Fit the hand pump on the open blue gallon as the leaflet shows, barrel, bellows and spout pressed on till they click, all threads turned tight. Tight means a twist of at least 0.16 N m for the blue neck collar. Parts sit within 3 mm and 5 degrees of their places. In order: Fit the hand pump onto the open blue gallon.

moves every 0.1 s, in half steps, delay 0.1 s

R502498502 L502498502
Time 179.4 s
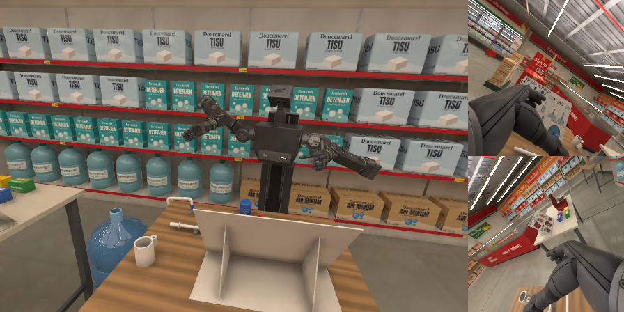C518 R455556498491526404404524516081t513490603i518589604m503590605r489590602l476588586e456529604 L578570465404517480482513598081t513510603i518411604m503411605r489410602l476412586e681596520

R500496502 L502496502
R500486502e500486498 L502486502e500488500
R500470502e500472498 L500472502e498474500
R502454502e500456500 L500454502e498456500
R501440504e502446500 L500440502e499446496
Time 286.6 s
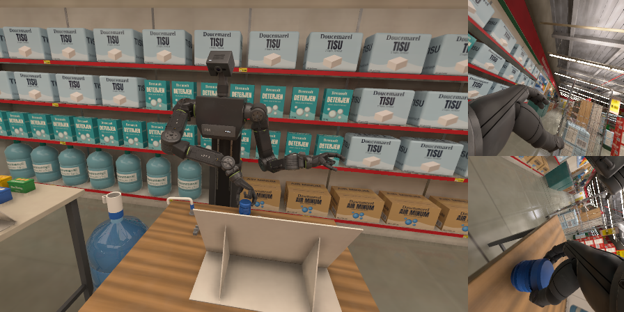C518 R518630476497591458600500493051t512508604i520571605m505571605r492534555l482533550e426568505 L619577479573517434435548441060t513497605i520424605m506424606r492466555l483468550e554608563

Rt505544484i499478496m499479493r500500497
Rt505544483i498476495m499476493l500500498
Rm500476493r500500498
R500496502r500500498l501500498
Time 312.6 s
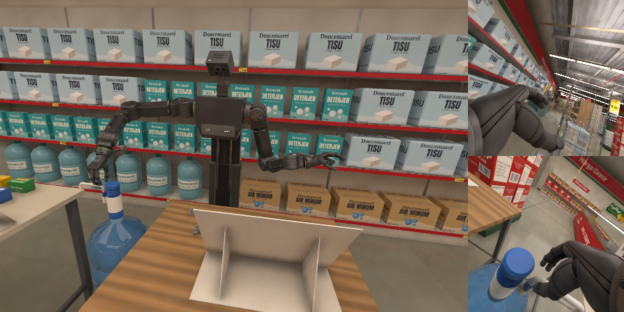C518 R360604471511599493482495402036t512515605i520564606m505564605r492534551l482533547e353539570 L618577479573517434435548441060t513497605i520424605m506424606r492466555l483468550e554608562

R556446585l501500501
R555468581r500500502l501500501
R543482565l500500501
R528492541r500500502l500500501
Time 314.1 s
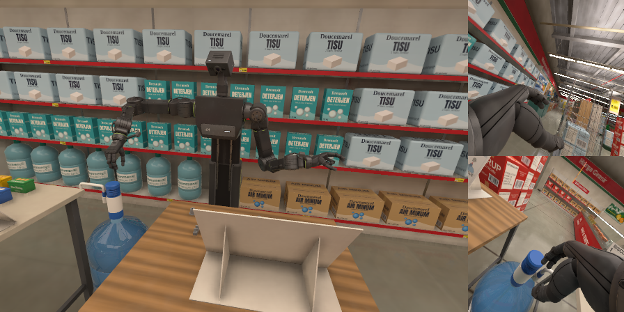C518 R370594486511599493482495402040t512513605i520565606m505566605r492534555l482533550e353535584 L618577479573517434435548441060t513497605i520424605m506424606r492466555l483468550e554608562

done
